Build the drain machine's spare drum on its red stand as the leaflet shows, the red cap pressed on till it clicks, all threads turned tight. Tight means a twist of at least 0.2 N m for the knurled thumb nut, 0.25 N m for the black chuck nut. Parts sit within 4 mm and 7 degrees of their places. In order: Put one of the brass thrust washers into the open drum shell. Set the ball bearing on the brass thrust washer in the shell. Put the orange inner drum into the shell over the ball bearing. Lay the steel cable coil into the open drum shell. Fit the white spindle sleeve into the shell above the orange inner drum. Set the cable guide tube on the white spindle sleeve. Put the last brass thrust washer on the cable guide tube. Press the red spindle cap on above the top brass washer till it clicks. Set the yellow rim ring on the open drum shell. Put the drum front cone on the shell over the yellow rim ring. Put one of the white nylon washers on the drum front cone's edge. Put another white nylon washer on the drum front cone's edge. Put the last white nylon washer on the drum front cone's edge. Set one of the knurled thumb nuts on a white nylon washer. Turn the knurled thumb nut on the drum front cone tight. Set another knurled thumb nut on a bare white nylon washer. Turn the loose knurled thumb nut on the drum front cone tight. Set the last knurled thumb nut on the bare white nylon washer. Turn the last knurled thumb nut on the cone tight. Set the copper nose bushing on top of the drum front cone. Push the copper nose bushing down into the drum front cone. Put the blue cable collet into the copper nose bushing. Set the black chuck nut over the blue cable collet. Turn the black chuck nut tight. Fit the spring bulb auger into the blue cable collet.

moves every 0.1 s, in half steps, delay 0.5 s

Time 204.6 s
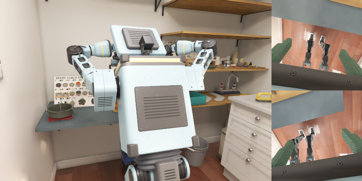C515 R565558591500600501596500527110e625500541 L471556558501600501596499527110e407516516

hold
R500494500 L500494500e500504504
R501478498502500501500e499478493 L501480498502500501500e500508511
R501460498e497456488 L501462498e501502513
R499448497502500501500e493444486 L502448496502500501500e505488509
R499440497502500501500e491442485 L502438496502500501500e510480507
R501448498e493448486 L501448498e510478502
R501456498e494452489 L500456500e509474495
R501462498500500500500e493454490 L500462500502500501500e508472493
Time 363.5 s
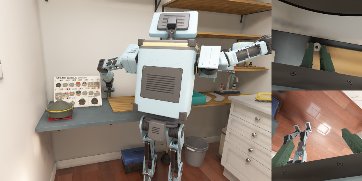C515 R670563568500600501590500456110e689493495 L430635693490593536596500527015e434543608

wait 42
L500502500498500501517
hold
hold
hold
L503496495
L505488484
L509486468
L514490452
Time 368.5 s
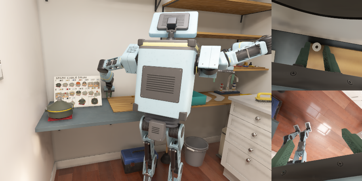C515 R670563568500600501590500456110e689493495 L429635693490593535596501527032e434543608

L518496450499500498500
L514498462
L508500477
hold
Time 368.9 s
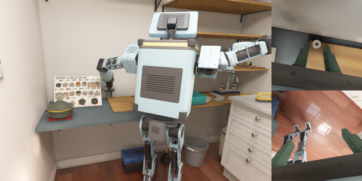C515 R670563568500600501590500456110e689493495 L430633691490593536596501527032e433541607

L500500500
L499496504496500499500
L499492504489500497500
L500494500484500495500
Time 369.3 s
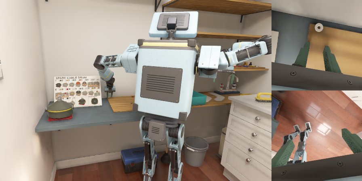C515 R670563568500600501590500456110e689493495 L433632682490593536596500527032e428534603

L501496498480500496500
L501498498480500496500
L501498498479500494500
L500496500479500494500
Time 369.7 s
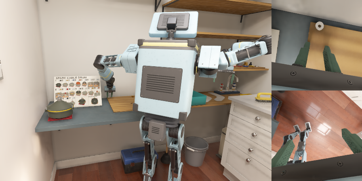C515 R670563568500600501590500456110e689493495 L433632682491594533596500527032e428534602

L500496500479500494500
L499498498480500496500
L501498498482500497500
L502496499489500497500
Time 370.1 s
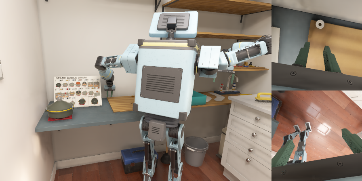C515 R670563568500600501590500456110e689493495 L434631681494598520596500527032e430536605

L500496500493500498500
hold
hold
hold
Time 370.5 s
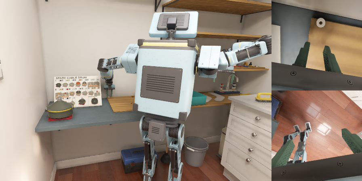C515 R670563568500600501590500456110e689493495 L434630681499600505596500526032e434541609

L499494502
L497488503500498500500
L497496503
L499508502
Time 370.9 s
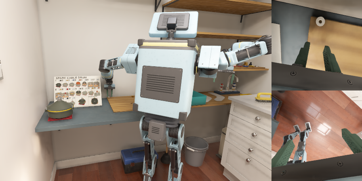C515 R670563568500600501590500456110e689493495 L434630681500600500596500527032e436543611

Le504498505
L500504500
hold
hold
L497500505505500503497
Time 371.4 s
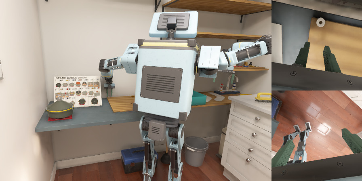C515 R670563568500600501590500456110e689493495 L433628681500600500596500527032e436542611

L497502511511500503497
L496502514516498504500
L495502516519498507500
L495502516521500506500
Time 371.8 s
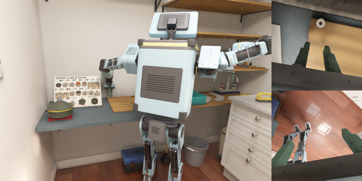C515 R670563568500600501590500456110e689493495 L434630681500600500596500527032e436542612

L495500516521500506500
L495500516521498506500
L495502516521498506500
L495502516523500506500
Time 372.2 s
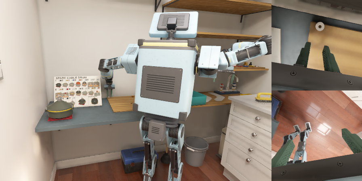C515 R670563568500600501590500456110e689493495 L433630683498600507596500528029e435541610

L493504519520500504500
L491508526514498504500
L491512532509498503500
L493518525
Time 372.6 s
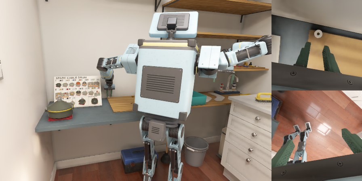C515 R670563568500600501590500456110e689493495 L432630687493597522596501529029e432539608

L495518512
L499512502
hold
hold
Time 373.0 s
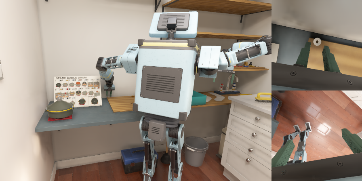C515 R670563568500600501590500456110e689493495 L430631691489593535596500530029e432539607

hold
L501502502
hold
L501504502
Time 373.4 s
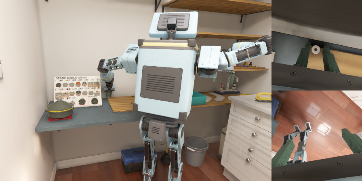C515 R670563568500600501590500456110e689493495 L429634695488592537595500530029e434543609

hold
L499506502
L499506502500502500487
hold
L504504505
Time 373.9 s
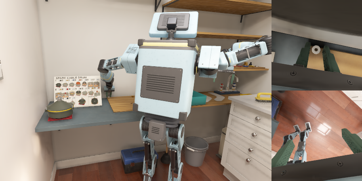C515 R670563568500600501590500456110e689493495 L429634695488592537595500530029e434543609

hold
hold
hold
L503500497
L507498488
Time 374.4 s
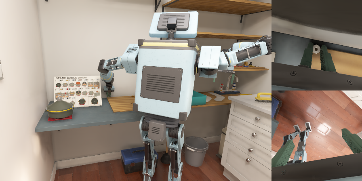C515 R670563568500600501590500456110e689493495 L429635695488592537596501530018e434543609

L508498472
L514498464
L519500461
L518500463
L513502469
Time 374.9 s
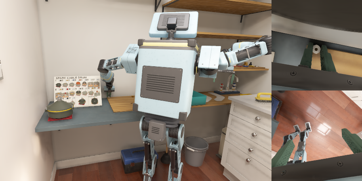C515 R670563568500600501590500456110e689493495 L429635694488592537596500529018e434543609

L510502478499500498500
L505502488
hold
hold
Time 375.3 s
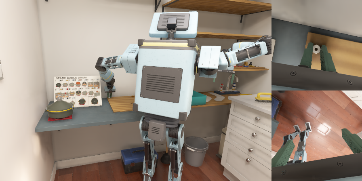C515 R670563568500600501590500456110e689493495 L433634687488592537596501529018e431538605

L500500500500500500514
hold
hold
hold
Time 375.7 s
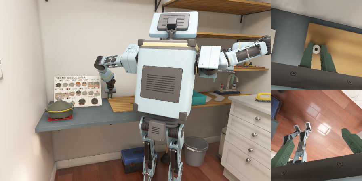C515 R670563568500600501590500456110e689493495 L434635683489592537596500529018e429536603

hold
L500494500496500499500
L499490498491500499500
L499488498486500496500
L501492498482500495500
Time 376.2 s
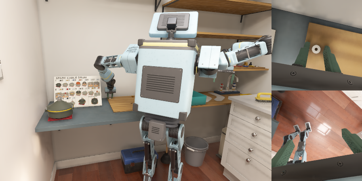C515 R670563568500600501590500456110e689493495 L434635683489592537596500529032e429536603

L502492499479500494500
L501492498477500492500
L501492498477500494500
L501494498479500494500
